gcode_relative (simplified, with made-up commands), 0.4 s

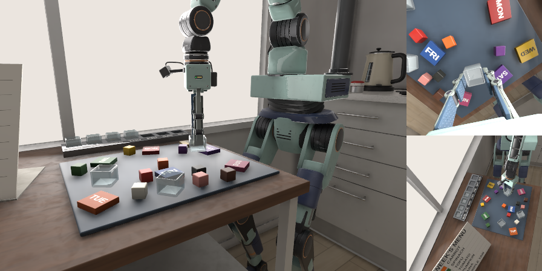R 439 -19 83, -1 -1 -100, -57 -82 1, 43. Base. Camera 868 475 235, -66 -72 -23, -74 68 0

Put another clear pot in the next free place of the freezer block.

G91 G1 X-8.2 Y-100.5 Z15.6 A0.4 B-0.5 C7.7 S32.9
